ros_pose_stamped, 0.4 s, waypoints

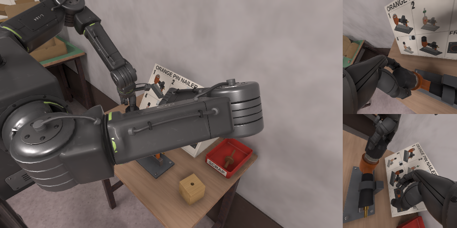R 482 -29 216, 1 0 -100, 64 77 1, 31, tips 12 18 104, 20 61 105, 5 61 105, -8 34 55, -18 33 50. L 433 121 223, -14 -17 -97, -58 -78 22, 54, tips 13 -7 105, 21 -73 106, 5 -74 105, -8 -36 47, -19 -35 43. Base. Camera 32 -501 795, 55 55 -63, 71 -70 1
right_pose: {position: {x: 0.4818, y: -0.0288, z: 0.2163}, orientation: {x: 0.339, y: 0.941, z: 0.002, w: 0.002}}
right_gripper: {position: 0.0305}
right_thumb: {thumb_x: 0.0123, thumb_y: 0.0178, thumb_z: 0.1044}
right_index: {index_x: 0.0199, index_y: 0.0606, index_z: 0.1051}
right_middle: {middle_x: 0.0048, middle_y: 0.0611, middle_z: 0.1051}
right_ring: {ring_x: -0.0084, ring_y: 0.0340, ring_z: 0.0554}
right_little: {little_x: -0.0184, little_y: 0.0333, little_z: 0.0502}
left_pose: {position: {x: 0.4329, y: 0.1205, z: 0.2228}, orientation: {x: 0.943, y: -0.312, z: -0.038, w: 0.105}}
left_gripper: {position: 0.0536}
left_thumb: {thumb_x: 0.0129, thumb_y: -0.0073, thumb_z: 0.1047}
left_index: {index_x: 0.0205, index_y: -0.0733, index_z: 0.1057}
left_middle: {middle_x: 0.0053, middle_y: -0.0736, middle_z: 0.1052}
left_ring: {ring_x: -0.0083, ring_y: -0.0361, ring_z: 0.0471}
left_little: {little_x: -0.0185, little_y: -0.0354, little_z: 0.0427}
base: {forward: 0.0000, left: 0.0000, turn_left: 0.000}

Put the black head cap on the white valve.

right_pose: {position: {x: 0.4815, y: -0.0288, z: 0.2165}, orientation: {x: 0.339, y: 0.941, z: 0.002, w: 0.002}}
right_thumb: {thumb_x: 0.0124, thumb_y: 0.0179, thumb_z: 0.1041}
right_middle: {middle_x: 0.0048, middle_y: 0.0610, middle_z: 0.1050}
right_ring: {ring_x: -0.0085, ring_y: 0.0331, ring_z: 0.0548}
right_little: {little_x: -0.0182, little_y: 0.0333, little_z: 0.0503}
left_pose: {position: {x: 0.4327, y: 0.1222, z: 0.2125}, orientation: {x: 0.943, y: -0.312, z: -0.037, w: 0.106}}
left_gripper: {position: 0.0387}
left_thumb: {thumb_x: 0.0136, thumb_y: -0.0210, thumb_z: 0.1037}
left_index: {index_x: 0.0198, index_y: -0.0651, index_z: 0.1056}
left_middle: {middle_x: 0.0051, middle_y: -0.0649, middle_z: 0.1041}
left_ring: {ring_x: -0.0084, ring_y: -0.0358, ring_z: 0.0473}
left_little: {little_x: -0.0181, little_y: -0.0350, little_z: 0.0427}
base: {forward: 0.0002, left: 0.0004, turn_left: 0.000}
